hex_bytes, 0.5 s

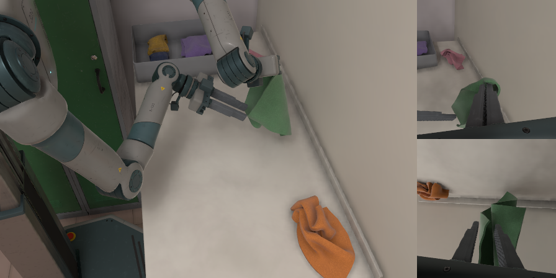R 93 853 909, 89 44 -12, 13 0 99, 34. L 162 694 912, 42 56 72, 90 -36 -24, 3. Base. Camera 1029, -1 73 68, 100 1 0

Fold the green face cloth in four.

8037DC900800800800BCC800800800800800800FFF800800800
